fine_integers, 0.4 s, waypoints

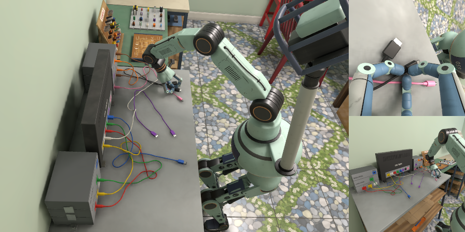R 328 -307 8, -53 2 -85, -39 88 26, 10, tips 0 -14 131, 10 6 130, -12 6 130. Base. Camera 481 932 1123, -9 -68 -73, -100 4 9
32836,-30709,813,6278,-25239,-2040,989,0,-1391,13103,1025,551,13047,-1162,644,13018,0,0,0

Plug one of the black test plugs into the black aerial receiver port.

32766,-30693,492,6253,-25256,-2035,1491,0,-1539,13245,1325,751,13247,-1407,826,13301,8,5,3
